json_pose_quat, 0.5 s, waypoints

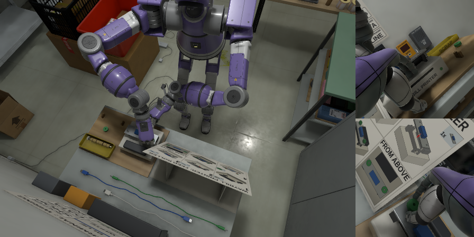R 548 -110 109, -1 -1 -100, 94 33 -1, 18, tips 15 24 124, 15 70 126, 6 44 67, -10 41 60. L 447 -152 52, 45 -26 -85, -73 43 -52, 60, tips 15 -10 124, 24 -85 125, 7 -85 125, -10 -40 66. Base. Camera 887 151 1086, -43 -15 -89, -22 97 -6
{"right": {"position": [0.548, -0.110, 0.109], "rotation": [0.002, -0.577, -0.817, 0.006], "gripper": 0.018, "thumb": [0.015, 0.024, 0.124], "index": [0.015, 0.070, 0.126], "middle": [0.006, 0.044, 0.067], "ring": [-0.010, 0.041, 0.060]}, "left": {"position": [0.447, -0.152, 0.052], "rotation": [0.137, -0.477, 0.836, -0.236], "gripper": 0.060, "thumb": [0.015, -0.010, 0.124], "index": [0.024, -0.085, 0.125], "middle": [0.007, -0.085, 0.125], "ring": [-0.010, -0.040, 0.066]}, "base": [0.000, 0.000, 0.000]}

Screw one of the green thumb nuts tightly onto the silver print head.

{"right": {"position": [0.550, -0.111, 0.109], "rotation": [0.001, -0.277, -0.961, 0.005], "gripper": 0.019, "thumb": [0.015, 0.023, 0.124], "middle": [0.006, 0.044, 0.073], "ring": [-0.010, 0.040, 0.065]}, "left": {"position": [0.447, -0.152, 0.051], "rotation": [0.136, -0.477, 0.836, -0.236], "middle": [0.006, -0.084, 0.126]}}
